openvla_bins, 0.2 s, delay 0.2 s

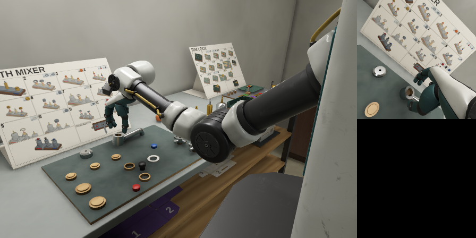R -207 27 838, -2 92 39, -77 -27 58, 48, tips 15 15 124, 23 78 125, 7 78 125, -10 41 66, -21 39 59. Base. Camera 434, 2 -92 -39

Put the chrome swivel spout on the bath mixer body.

129 128 128 128 128 128 127 128 128 128 128 128 128 128 128 128 128 128 128 128 128 128 128 128 128
